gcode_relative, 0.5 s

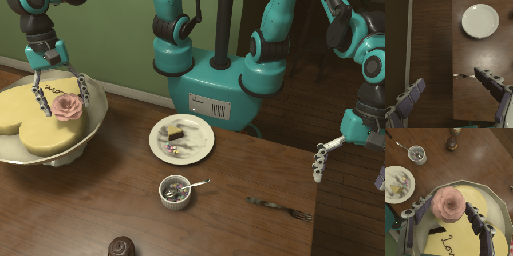R 545 -256 249, 26 22 -94, 65 -76 0, 82. L 532 431 233, 37 7 -93, 19 -98 0, 116. Camera 964 234 806, -62 -22 -76, -34 94 0

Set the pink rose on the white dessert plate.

T1 G91 G1 X-13.1 Y23.9 Z0.0 A0.0 B0.1 C2.9 S80.1
